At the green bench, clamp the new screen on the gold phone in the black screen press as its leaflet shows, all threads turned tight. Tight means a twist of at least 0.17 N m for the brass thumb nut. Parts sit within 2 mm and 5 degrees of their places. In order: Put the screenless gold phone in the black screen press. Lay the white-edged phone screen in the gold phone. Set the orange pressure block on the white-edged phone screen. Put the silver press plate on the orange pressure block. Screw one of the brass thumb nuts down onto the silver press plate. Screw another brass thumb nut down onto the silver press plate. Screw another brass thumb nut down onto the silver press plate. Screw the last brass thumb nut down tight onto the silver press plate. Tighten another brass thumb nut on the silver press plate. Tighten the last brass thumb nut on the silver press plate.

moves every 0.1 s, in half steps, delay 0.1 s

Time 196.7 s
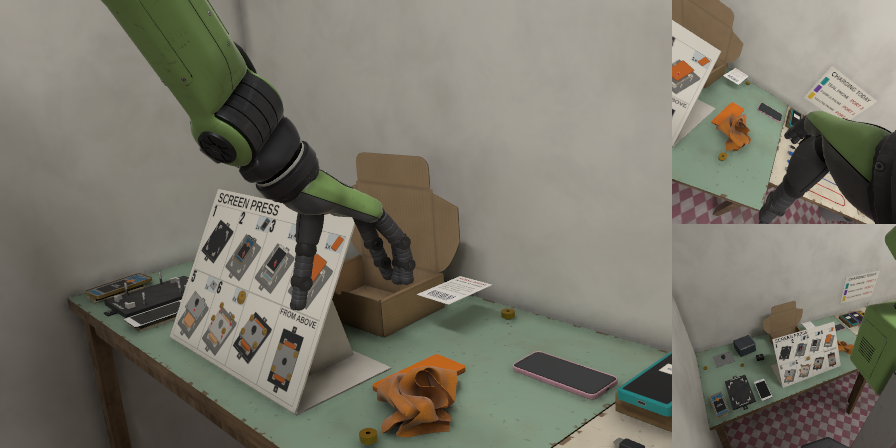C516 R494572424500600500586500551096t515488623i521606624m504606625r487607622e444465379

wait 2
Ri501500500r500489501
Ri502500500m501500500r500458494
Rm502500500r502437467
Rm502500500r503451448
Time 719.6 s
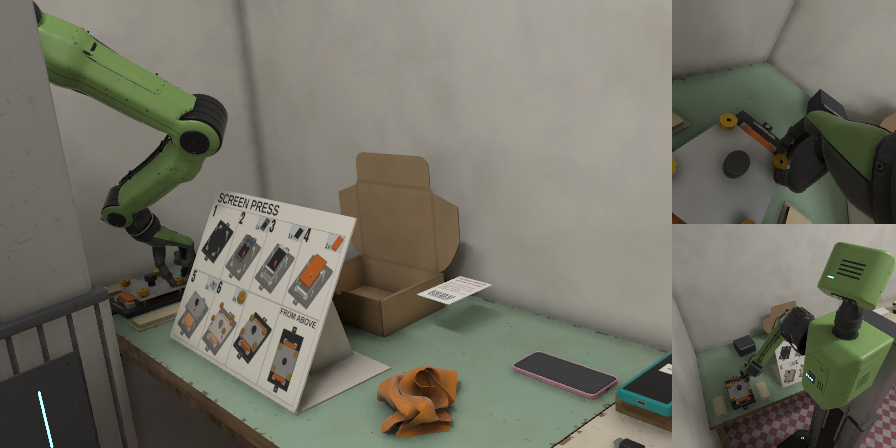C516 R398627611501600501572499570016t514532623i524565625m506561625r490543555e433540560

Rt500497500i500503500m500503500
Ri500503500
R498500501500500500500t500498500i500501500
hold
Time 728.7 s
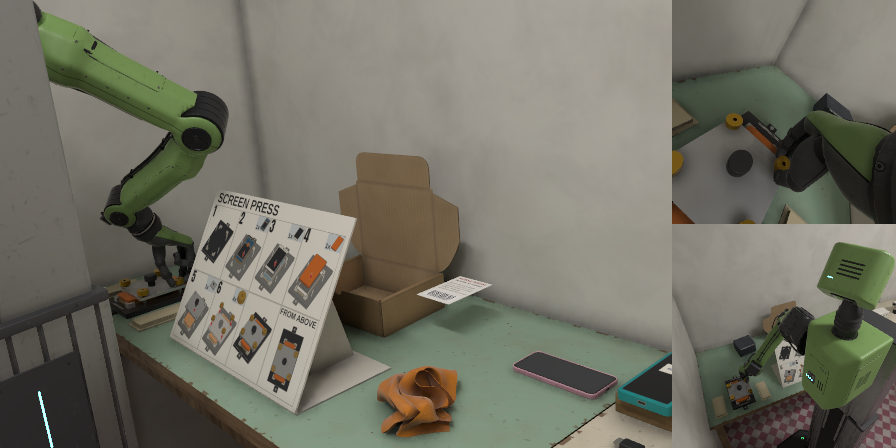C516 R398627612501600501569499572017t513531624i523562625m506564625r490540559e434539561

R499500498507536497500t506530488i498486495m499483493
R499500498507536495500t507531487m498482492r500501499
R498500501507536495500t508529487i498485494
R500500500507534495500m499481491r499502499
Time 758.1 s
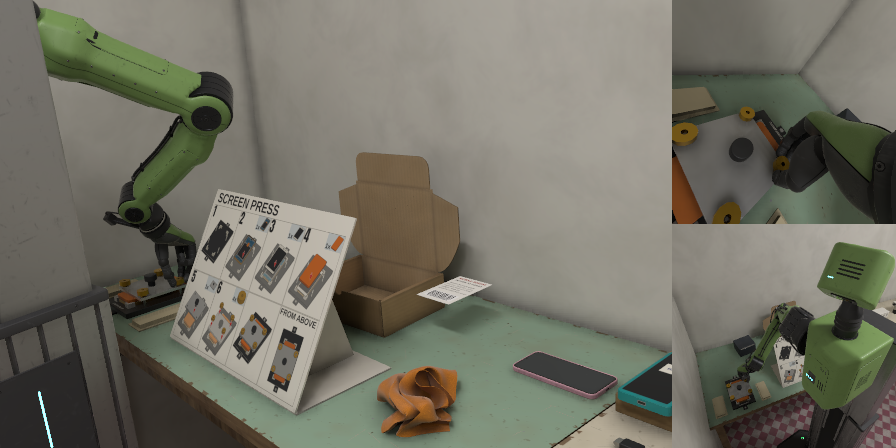C516 R398627612500600495545505589019t515530624i524566626m506562625r490541564e437531565

Rr500500497
R497500499500506500500m500489495
R497500499504520500500i497482494r500501497
R497500499506532499500
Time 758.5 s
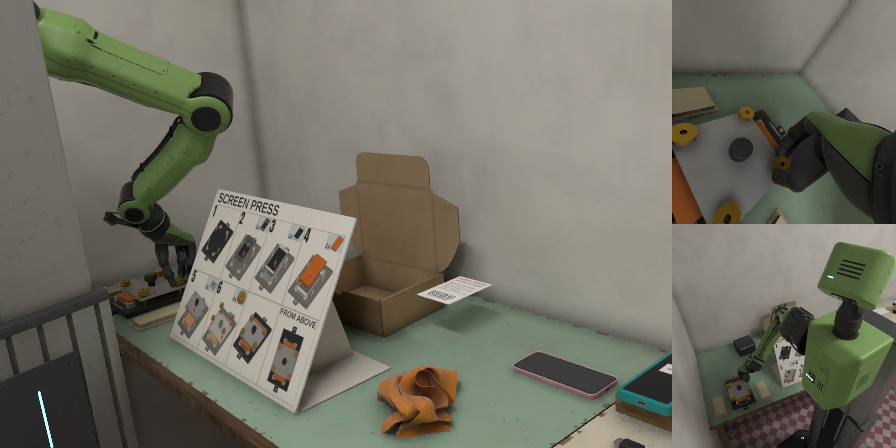C516 R398627612500600495547504588018t516530624i524565626m505561625r490541560e437531564

R496500500506536499500
R496500500507536497500m500488494r500501498
R497500499507536497500
R497500499507536497500t507528489i498487495m500486494r500501498
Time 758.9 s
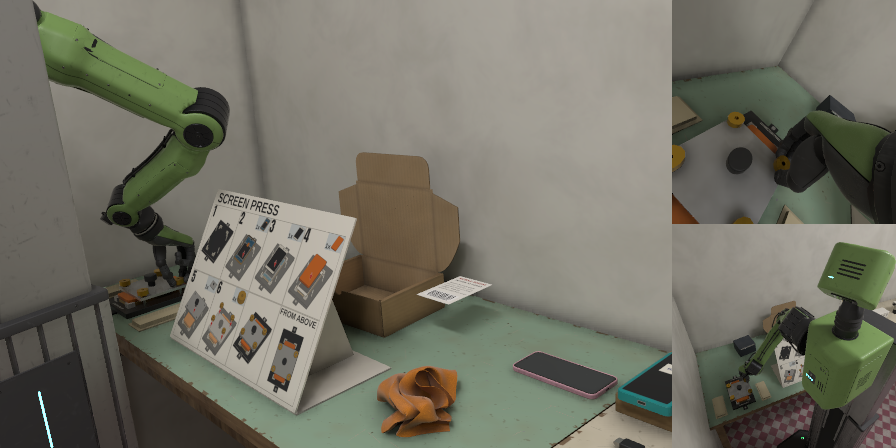C516 R398627612500600500566500575016t512531624i523562625m506563625r490542558e434538561

R497500499507536497500
R497500499505528498500
R498500501504516498500t510527489i498487495m498484492
hold
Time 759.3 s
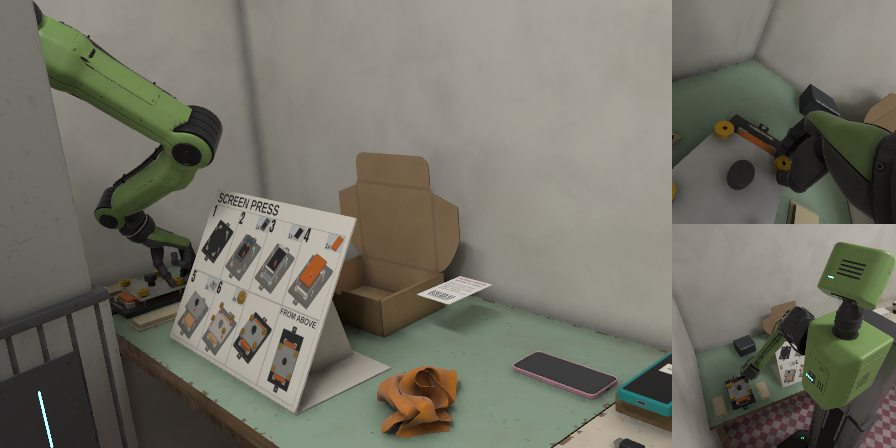C516 R398627612502600504582496558016t510533623i523562625m507564626r490543556e430545559

hold
R500500500t509520493i498490496m500487494
Rt503507499i499496499m501496499
Rt499499500i500501500m500501500
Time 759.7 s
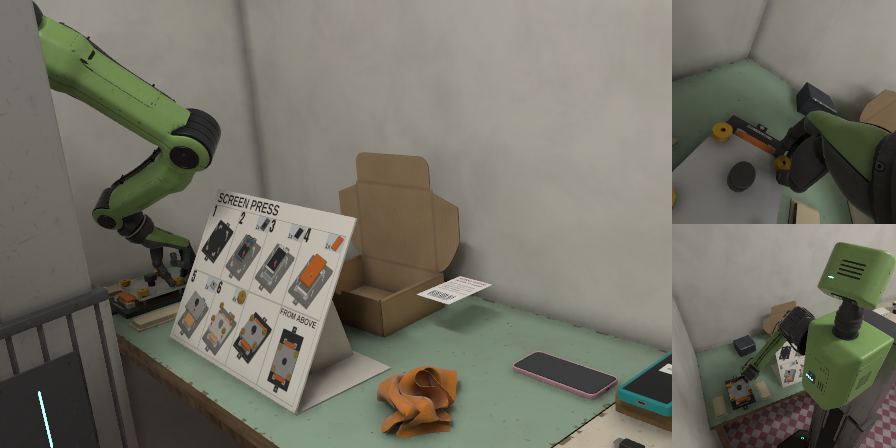C516 R398627612503600504583495556016t511533623i524563625m506564625r490543556e429546558

R503500501t499497500i500501500m500502500
R503500501t499496500i500502500m500502500
Rt500496500i500503500m500503500
Rt500496500
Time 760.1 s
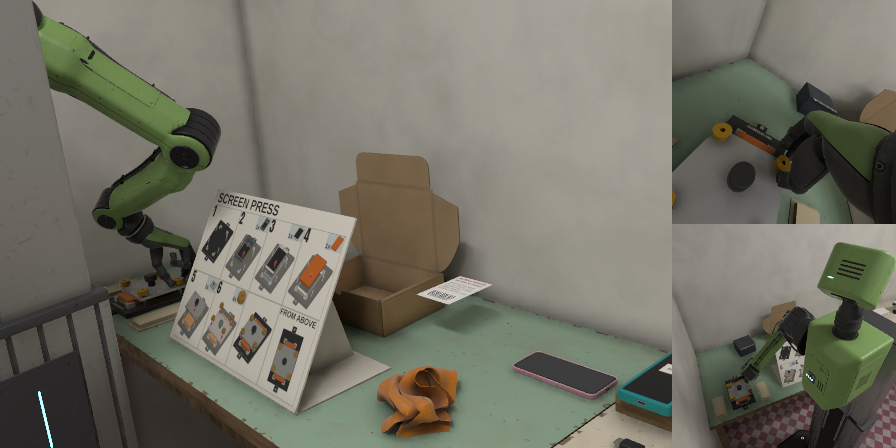C516 R398627612503600505583495555021t510531623i524565626m506567626r490543556e429546558

Rt500496500m500500499
R500500500498494501500t500496501m500500499
R501500502495470502500
R503500501489446505500t500496501
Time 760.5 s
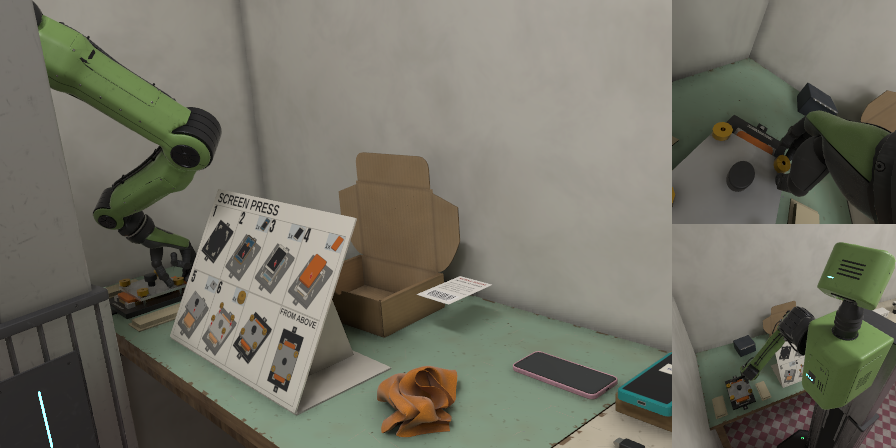C516 R398627612502600504581496558025t510528623i524568626m506568625r490543556e429545559

R503500501486432504500
R501500502486434504500t505502501i500494500m500497501r500497510
R498498501493456503500t505504501m500496501
R500498500496482502500t504505500i500493499m501495500
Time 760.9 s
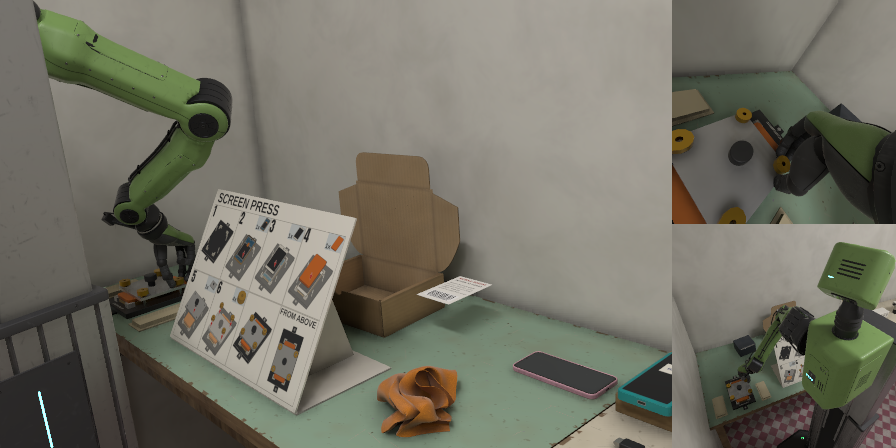C516 R398627612500600495548504588025t513526624i524566626m506567626r490540561e436533563

R497500499t501505500i499498499m501494500
Rt501500500m500494500
Rt500501500i499495499m500499500
Rt501512497i499490498m499494497r500500499
Rt503523492i498485496m499489494r500500497
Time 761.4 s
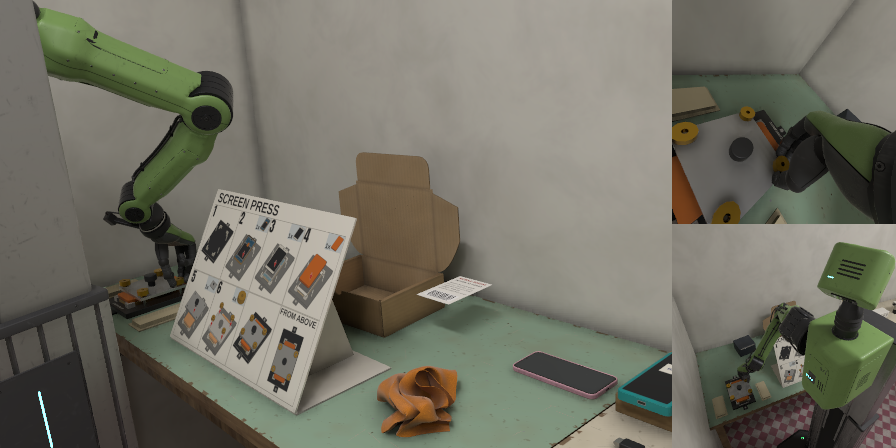C516 R398627612500600495545505589021t514529625i524565626m506563626r490540566e437530565

Rt504530488i498481494m499486493
Ri498481493r500500497
R496500500500504500500t504529488i497480493r500500497
R496500500503514501500m500489495
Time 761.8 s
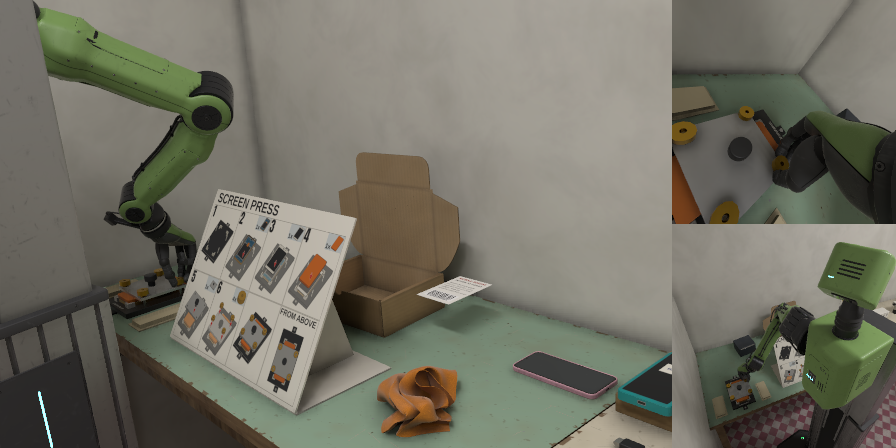C516 R399627612500600495545505589017t515530624i525565626m506560624r490540562e437530565

R495500498504528500500t503529488r500501497
R493500499506536499500
R494500501508538499500i498483493r500501497
R494500501508536499500
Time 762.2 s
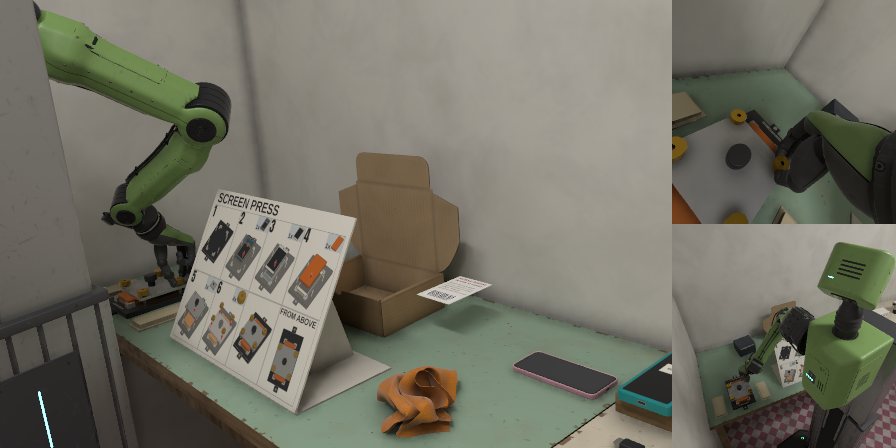C516 R398627612500600498561501579016t512531624i524562626m506561625r490541559e436535562

R494500501507536497500
R494500501507538497500t510528489i497485495m500487494r500501499
R496498500507536497500
R496498502505524498500
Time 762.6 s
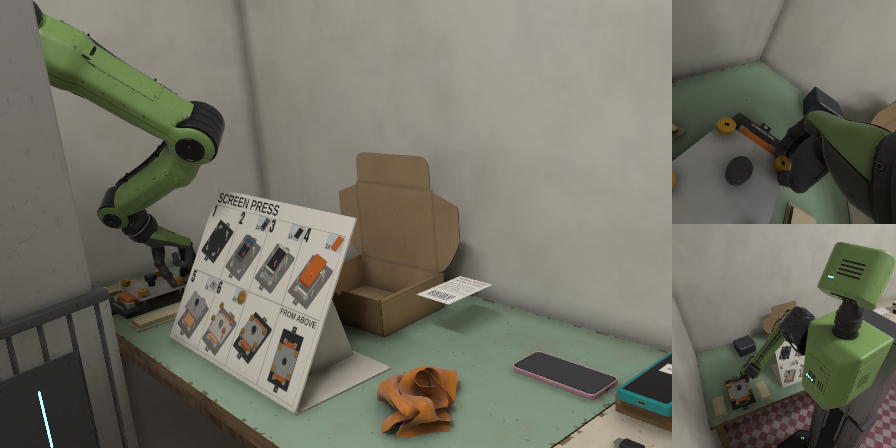C516 R398627612502600503579496562015t508532623i525561626m507562625r490542557e431543559

R496500502t513527489m498484493r500501499
hold
hold
R498500501t510521493i497488496m500488495
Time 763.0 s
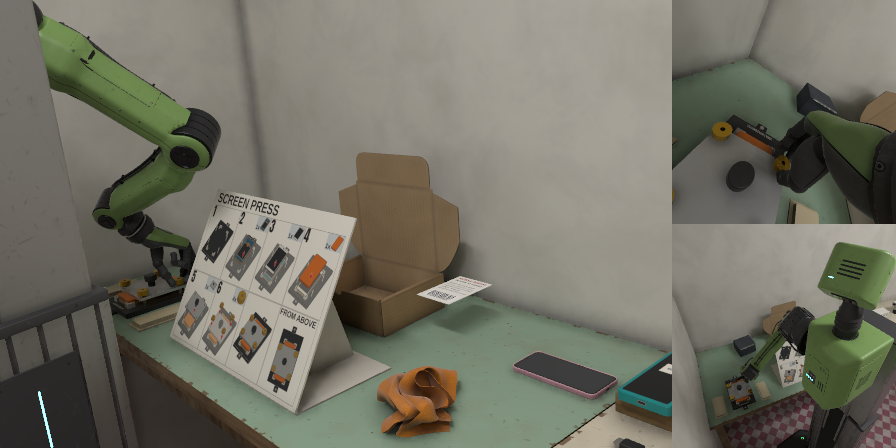C516 R398627612503600504582495556015t510532623i525561626m506563625r490543556e429546559

R500500500t503507499i499496499m500496499
Rt499499500i500501500m500501500
Rt499498500i500502500m500502500
Rt500497500i500503500m500503500
Rt500496500i500503500m500503500
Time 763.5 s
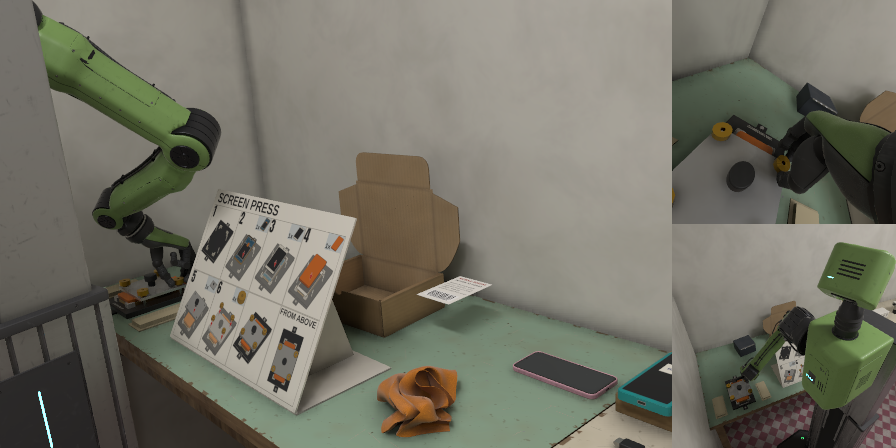C516 R398627612503600504583495556019t509531623i525564626m506566626r490543556e429545559

Rt503494500i499505499m500504499r500498505
Rt506494501i499503499m501501499r500497506
R500498500t507493502i499503500m501501500r500498507
R500484500502500499500t506493502i500501500r500499505
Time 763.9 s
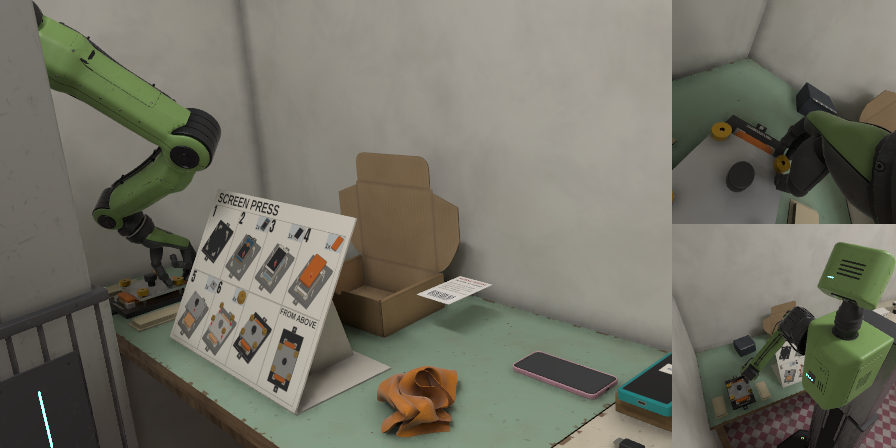C516 R398627612503600504583495556027t512527623i524568625m506569625r490540561e429546559

R498468501504498498500t505494501i500501500r500500504
R488458503504484498500t501500500
R478460505498468501500t498503500
R466474508492454501500
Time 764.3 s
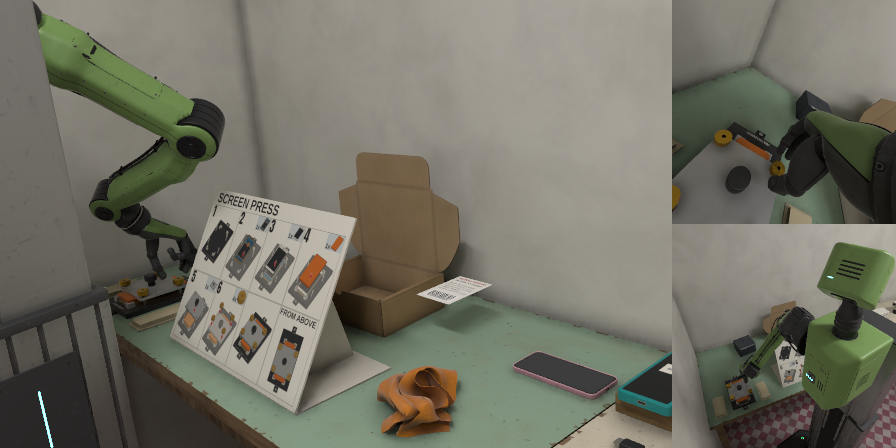C516 R396621612503600506578493562033t517521625i524569626m507569625r490540565e432542561

R460488509488446503500
R455496511488440503500
R455500511491438504500
R454500509491438504500
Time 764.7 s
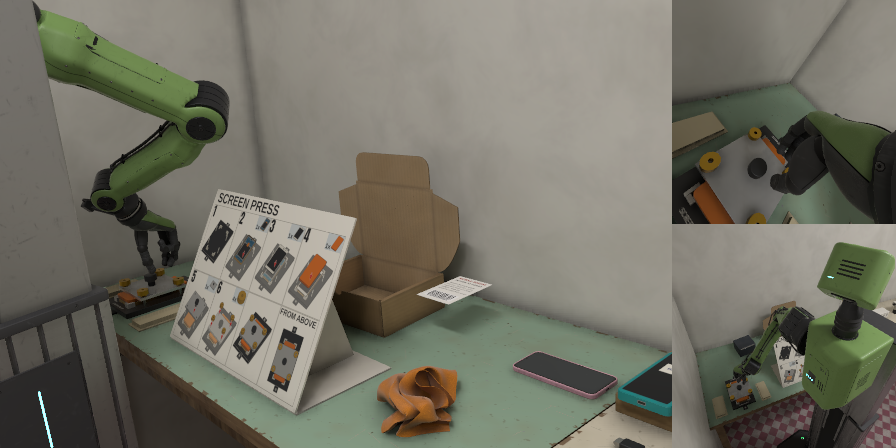C516 R388618614501600500549500587031t515524625i524570626m507569625r490540566e435534566

R454500509495440502500
R452500510496440500500
R452500510498438501500
R452500510501438502500
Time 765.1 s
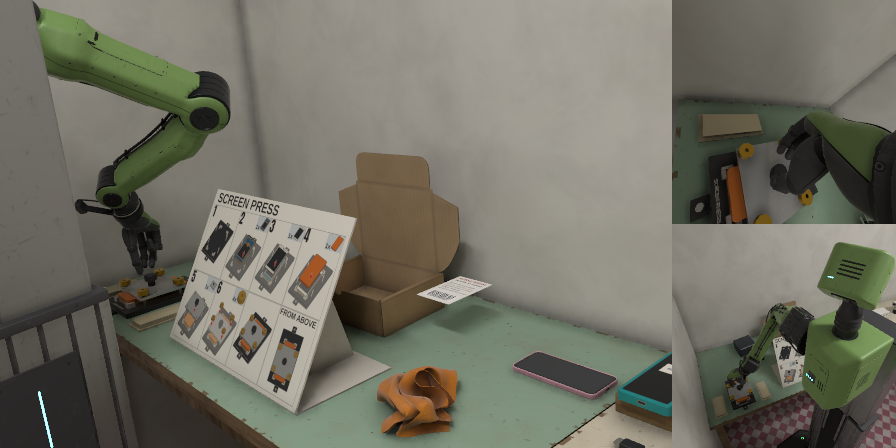C516 R378619616501600496507504600031t515524625i524570626m507569625r490540566e435531569

R455500507503438503500
R453506508506440504500
R458512508509444505500
R472522506509464505500
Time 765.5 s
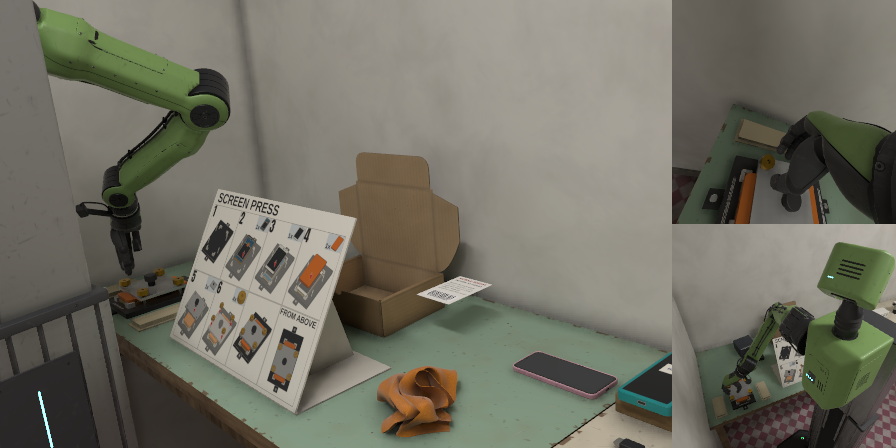C516 R368620618500600500460500591031t515524625i524570626m507569625r490540566e435531571

R487528501505484502500
R497530499503496501500
R500524500
R500520500
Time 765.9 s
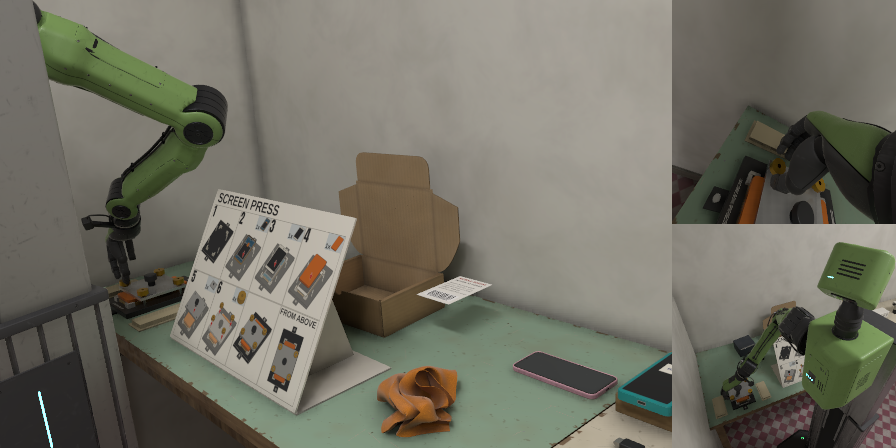C516 R367625618499600503453497588031t515524625i524570626m507569625r490540566e433536566

R498514501t500505500i500495500m500495500
R498508501500500500500t500506500i500494500
Rt500506500i500494500m500494500
Rt500505498i499498499m499498499
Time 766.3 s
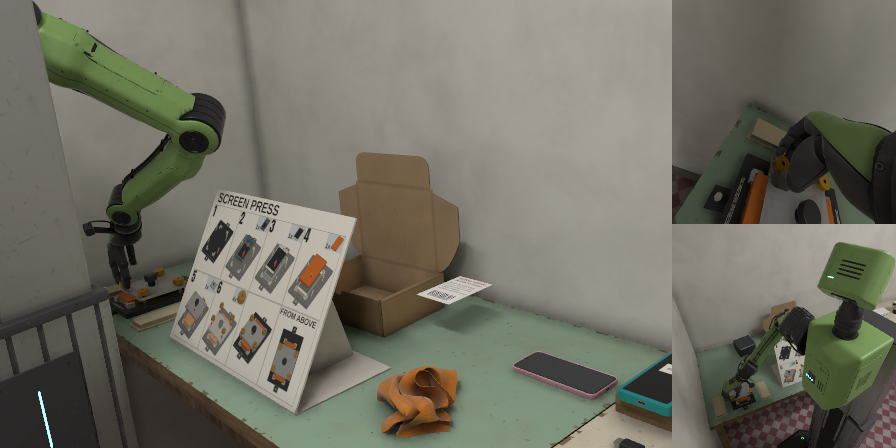C516 R366627618499600503453497588021t515529625i524564626m507565626r490540566e432540563

Rt501510497i499496499m499495498r500500498
Rt501513496i499495498m499494497r500500497
Rt501515496i499493498m500492497
Rt501517495i499492498r500500497
Rm500491497r500500497
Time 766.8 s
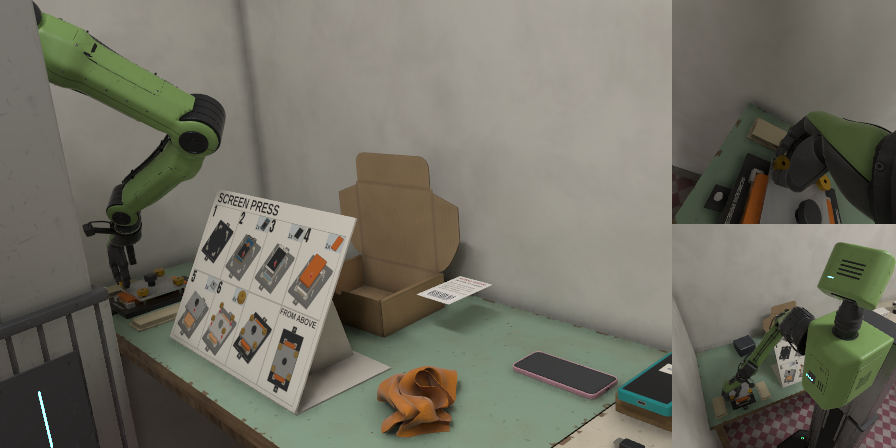C516 R366627618499600503453497588018t515531624i524563625m506564625r490540563e432540563

hold
Rt502515496m500492497r500501497
R501500502t501513496i499494498m500493497
Rt501512497m500494498r500501497
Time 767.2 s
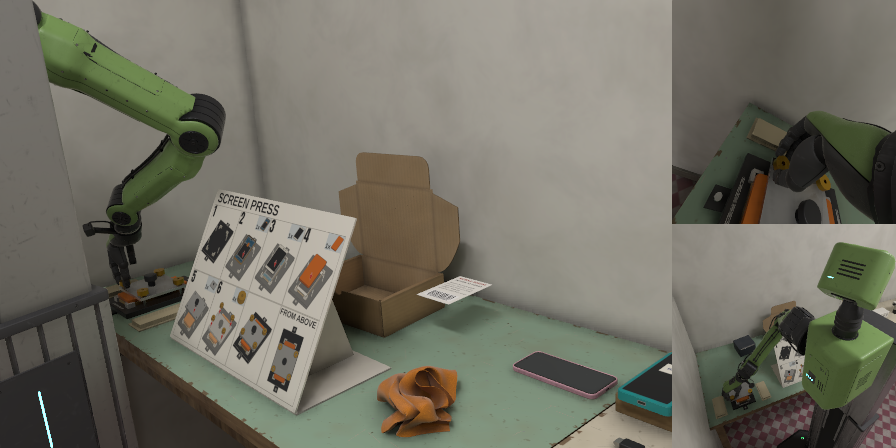C516 R366627619499600503453497588017t515531624i524563625m506564625r490541559e432540563

Rt501511497i499496499m500495498r500501498
Rt501510497
Rt501509498r500501499
Ri499496499m499496499r500501499
Rt500504499i500498499m500498499
Rt500501500i501500500m501500500r500499501
Rt500499500i500502500m500501500r500499501
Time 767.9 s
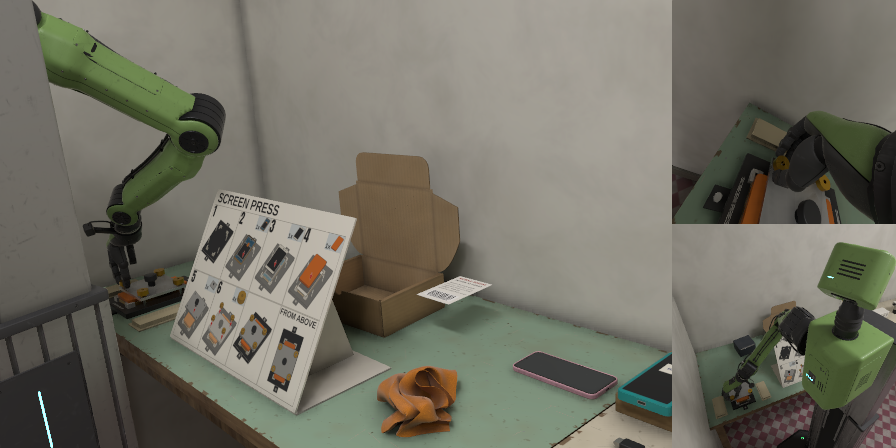C516 R366627619499600503453497588020t515530625i525564625m507565625r490542556e432540563

Rt500497500i499503500m500503500
Rt500496500i499504500m500504500
Rm500503500
Rm500501500
Rt500498500
Rt500498500
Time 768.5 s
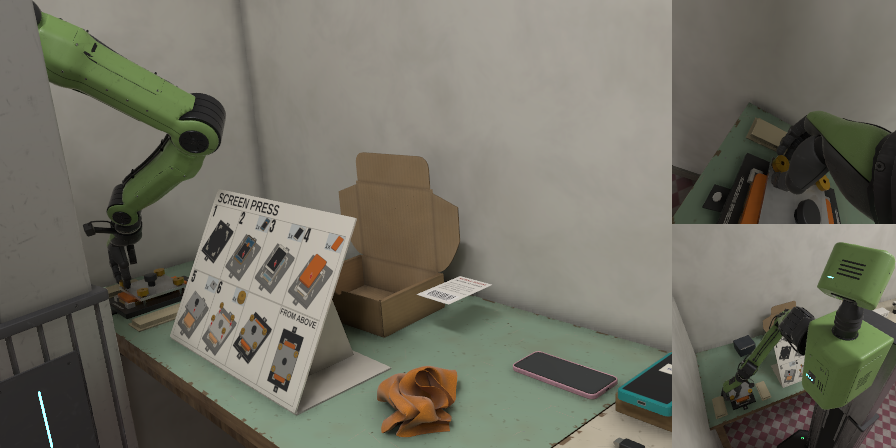C516 R367627619499600503453497588027t515526624i524568625m507568625r490542557e432540564

R497500499t500498500
Rt500504500i500495500m500494500r500498509
hold
Ri500495500m500494500r500499507
Rt500504500i500494500m499500499
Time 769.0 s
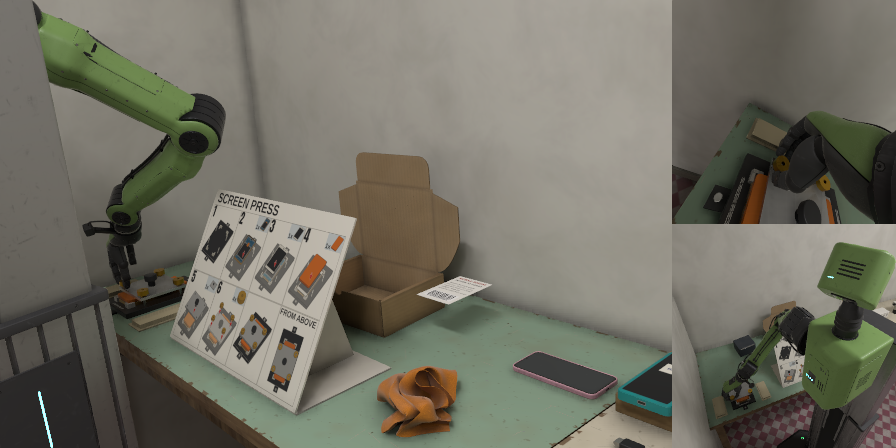C516 R366627619499600503453497588021t515529624i524564626m507565626r490540565e432540563

Rt500505499i500497499m499496498
Rt501516495i499493497m499491496r500501498
Rt502521493i498491497m500488496r500500497
Rt502519493i498491497r500500497
Rt502519494i498490497r500500497
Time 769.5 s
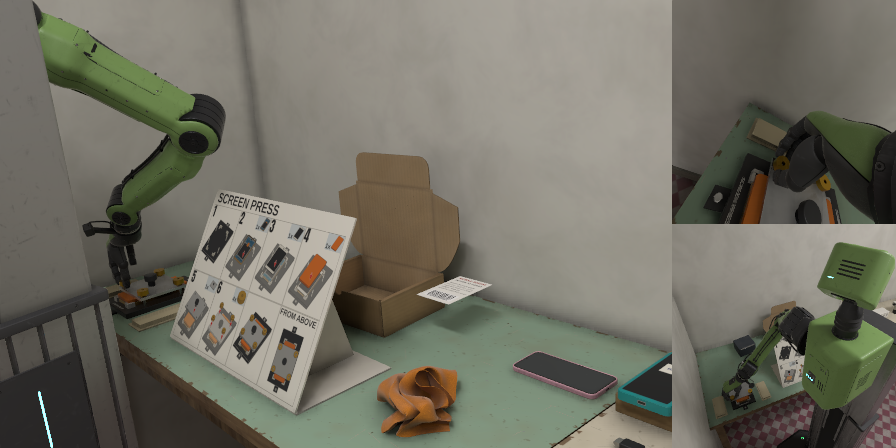C516 R366627619499600503453497588017t515531624i524562625m506563625r490540564e432540563

Rt503521493i498489496m499488495r500500497
R500500500497508499500t503524491i498488496m499486494r500500497
R501500502495522498500r500501497
R501500502493532499500t504527489i498487495m499485493r500501497
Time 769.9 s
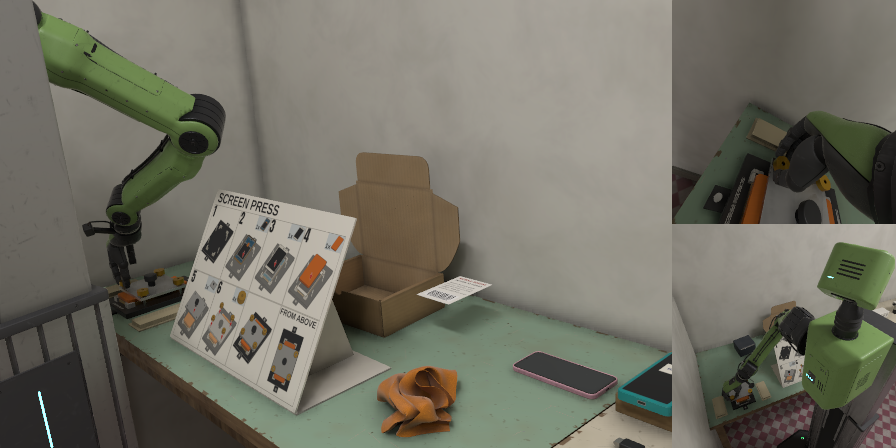C516 R366627619499600503455497589017t514531624i524562625m506563625r490540560e432540563

R503500503493536499500t505528489i497487495
R505500502493536499500r500501498
R506500504493538499500
R508500503495538498500
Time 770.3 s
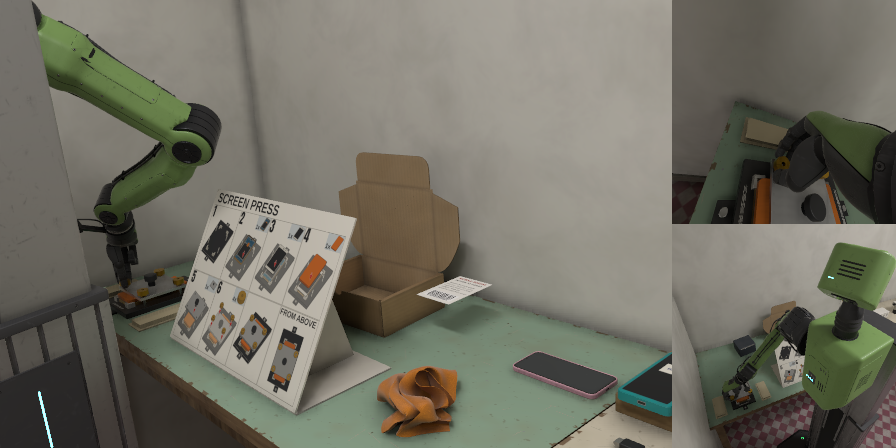C516 R366627619500600499476501597016t514531624i524561625m505563625r490542557e429544561

R508500503496538500500
R507502501496530500500
Ri498486495m500487495r500501499
hold
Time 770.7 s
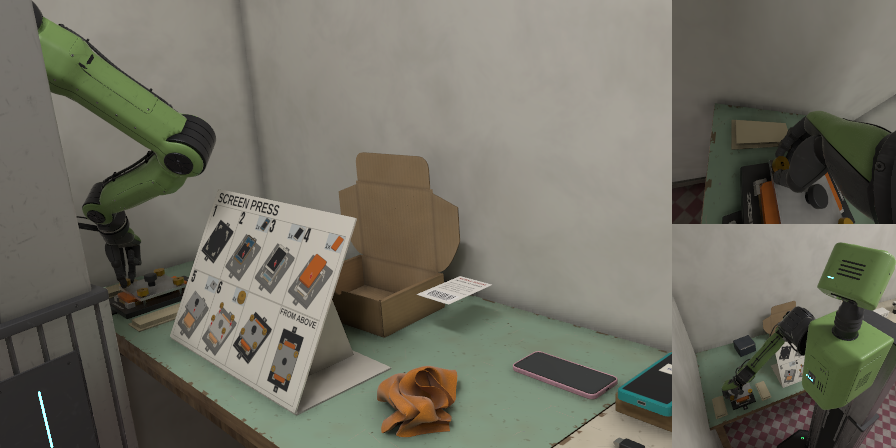C516 R366627619498600495501505600016t513531624i524561625m505561625r490542556e426549560

hold
R502500499t503515496i498493498m500494498
R498500501t499500500i499500500m500501500r500499501
Rt499499500i499501500m500503500
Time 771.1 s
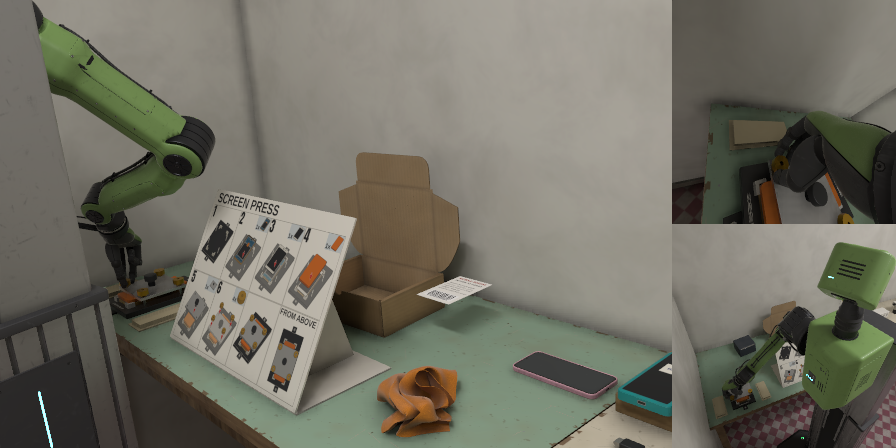C516 R367627619499600495503505600016t513530624i525562625m505561625r490543555e425549560

R499502498t500498500i499503500m500503500
Rt500497500i500504500m500504500
Rm500504500
Ri500502500
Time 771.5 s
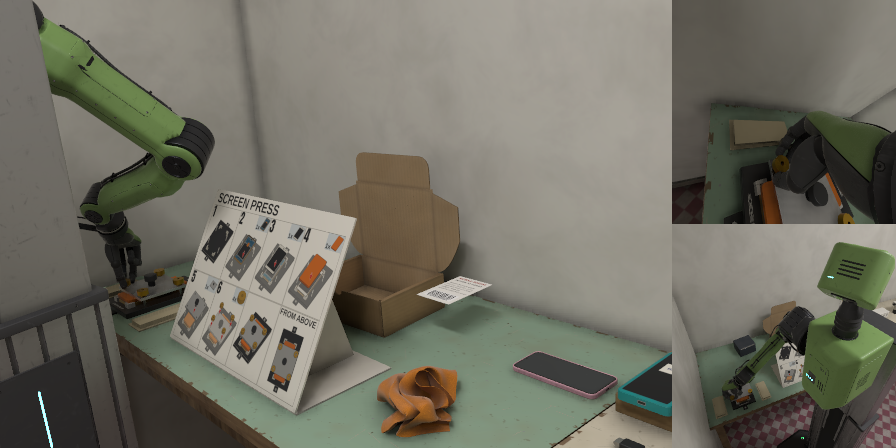C516 R367627619499600495503505600022t512528624i524565625m505564625r490542556e425549560

hold
R500500500500496500500t501498500m500502500r500500501
R497500499503478501500t502499500m501503500r500499505
R497500499506462499500t503506500i499496500m501497501r500498510
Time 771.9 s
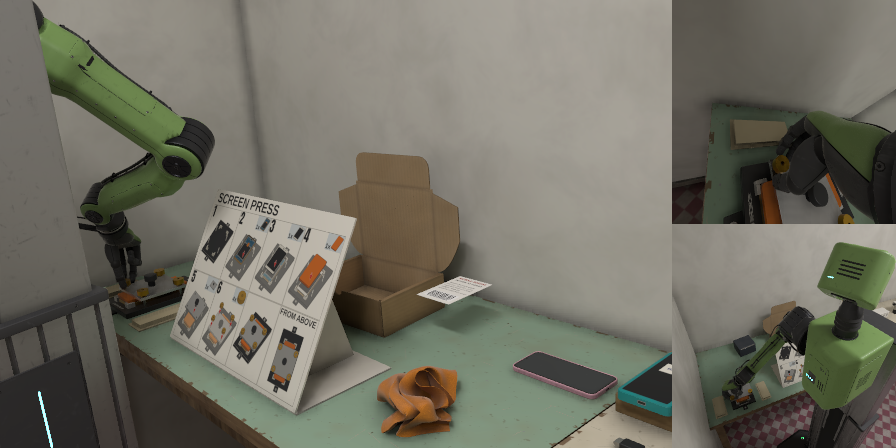C516 R366627619499600495500505600027t513525624i524567625m505567625r490542557e425549560

R497500499504468500500i499495500
Rt501506500i499495500m500496500
R499500498500498500500t500500499i500495500m500495500
Rt500502500i500499500m500499500
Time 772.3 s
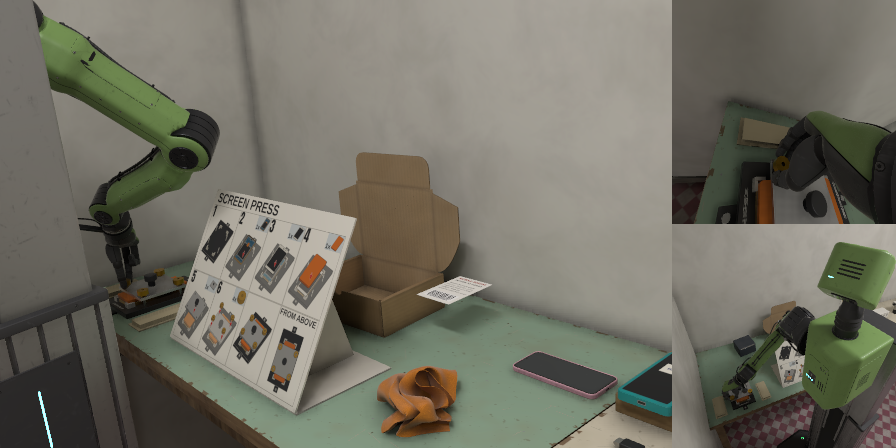C516 R366627619500600498483502598020t515529625i524563626m506564625r490540566e428546561

Rt501513496i499495498m500495498r500500498
Rt503525492i498490496m500490495r500500497
Rt503527490i498488496m500488495
Rr500500497
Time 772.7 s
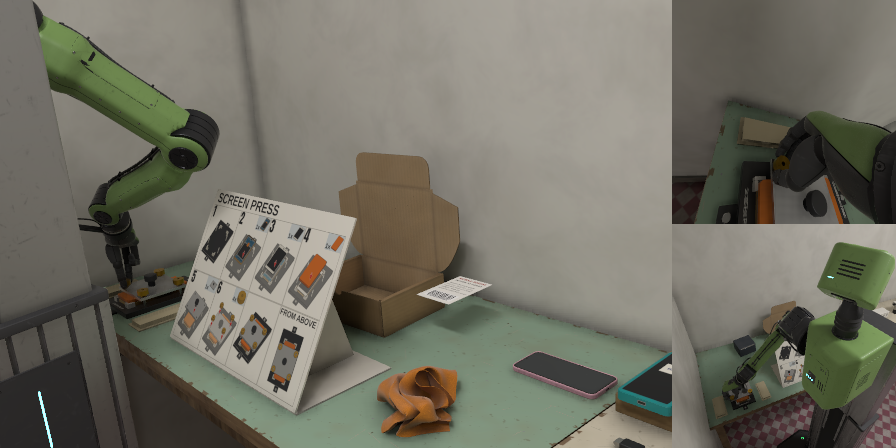C516 R366627619500600497483503598017t515531624i524562625m506563625r490540564e428546561

Ri498487496r500500497
R498500501500502500500
R500500500498514501500r500501497
R501500502496528500500
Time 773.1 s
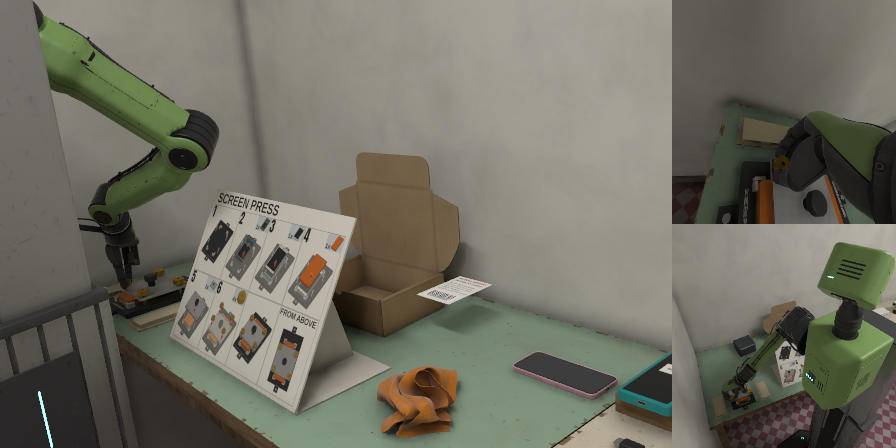C516 R366627619500600497484503599016t515531624i524561625m507563625r490540561e428546561

R503500501496534500500t503527490m499488495r500501497
R504500500496536500500
R506500499496536500500t506530488i497487495m498486494r500501498
R507500501496538500500t508530488r500501498
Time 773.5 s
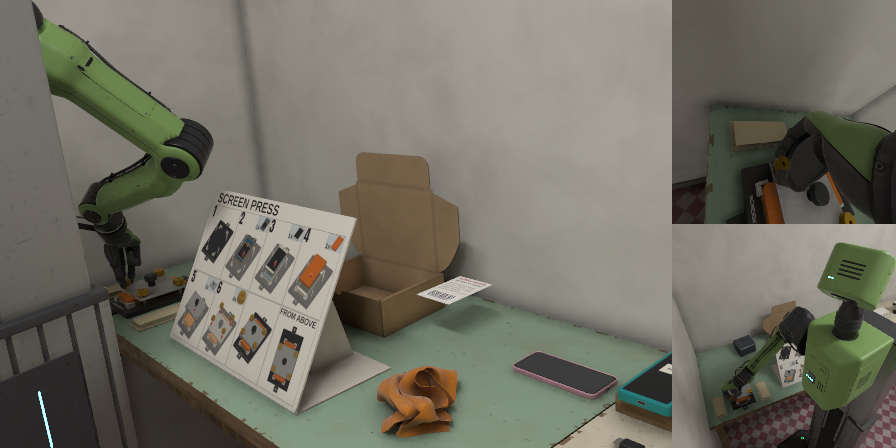C516 R366627619498600494508506600016t511531624i524560625m507563625r490542557e425550560

R508500499496538500500
R508500499496534500500r500501499
R508500499497522499500
hold
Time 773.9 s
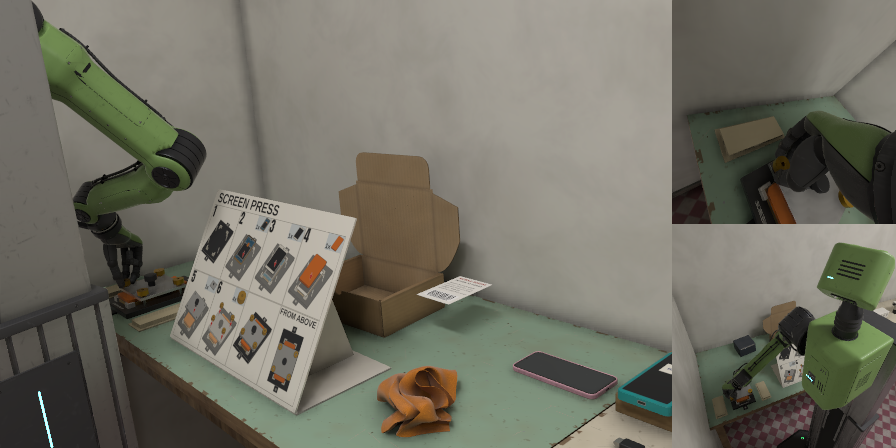C516 R366627619496600493531508595016t512531624i524561625m505561625r490543556e421554559

R505500498t509530487m501490495
R505502498499502498500
Rt507524492i498489496m500492497
R502500499t502508498i499496499m499497499
R498500501t499499500i499500500m499501500
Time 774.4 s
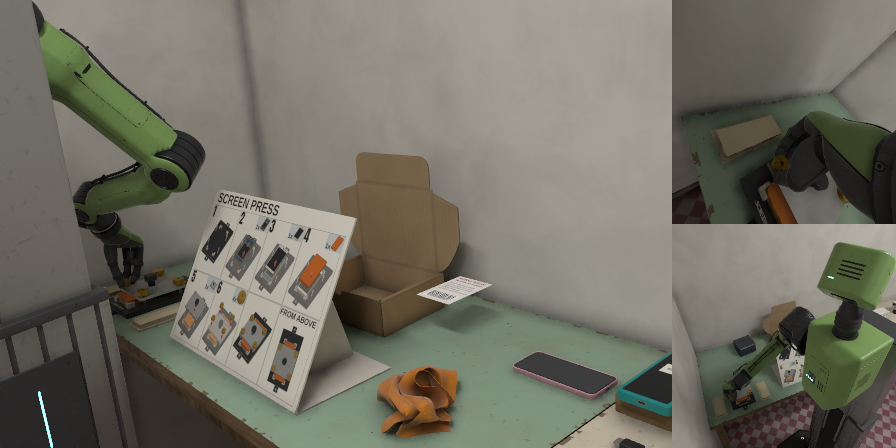C516 R367627619496600492533509594016t513531624i525562626m505561624r490543556e420554559

Rt499498500i499501500m500503500
Rt500497500i500503500m500504500
Rt500497499i500504499m500504500
Rt501497500i500504500m500504501r500498504
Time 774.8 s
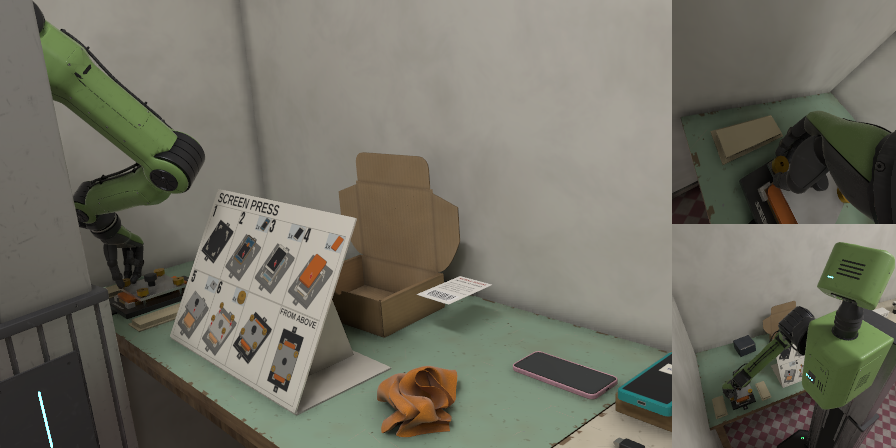C516 R367627619496600492533509594023t512527625i524565626m505564624r490543556e420555559

Rt502498500m501503501r500499505
Rt502500500r500499505
R500500500500494500500m501502501r500499506
R497500499504462498500m501503501
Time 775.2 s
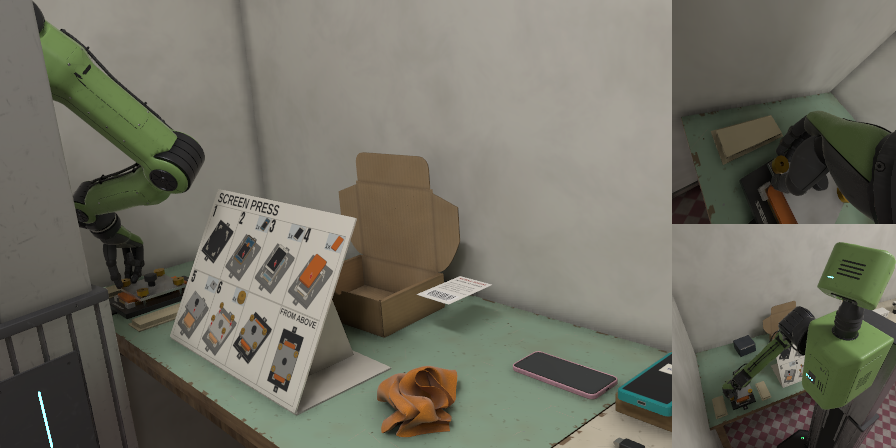C516 R367627619496600492532509594027t514525624i524568626m506567625r490541562e420555559

R497502499508426499500t501500500r500499504
R498502496513406499500m501503500
R499500494513410501500t501504500i500495500m500497500
R498500496510442502500t500505500i500494500m500495500
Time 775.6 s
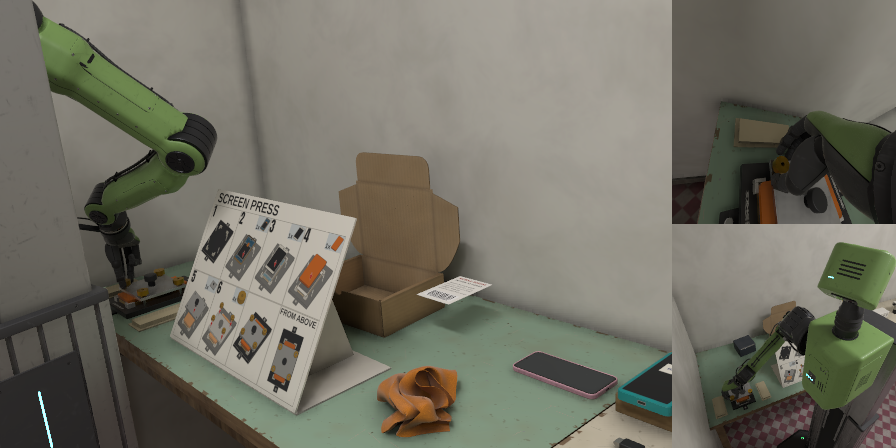C516 R366627619500600498483503599028t515525624i524568626m507569625r490540566e427548560

Ri499494500
R497500499500496500500t500504500i499499500m500495500
Rt500501500i500498500m500499500
Rt501511497i499493498m499495498r500500499
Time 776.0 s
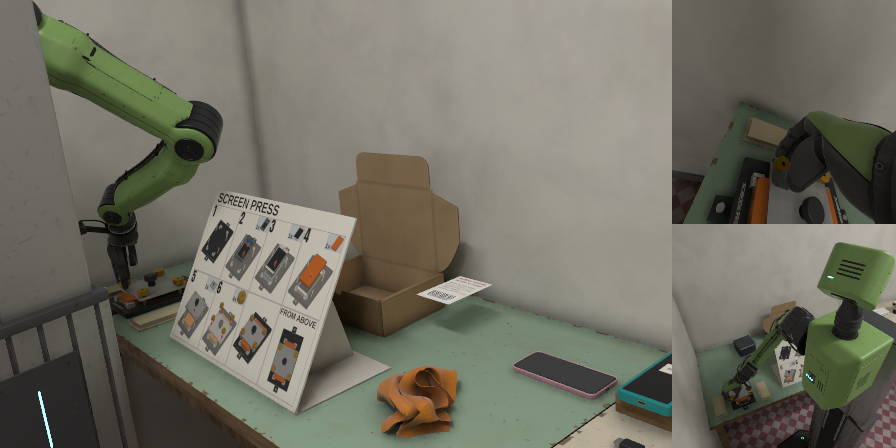C516 R366627619500600501466500594020t515529625i524563626m507564626r490540566e430543562

Rt503522492i498487495m499489494r500500497
Rt503524491i498486495m499487494
Rt503525491i498486495m500487495r500500497
Rt504527489i497485494m500486494r500500497
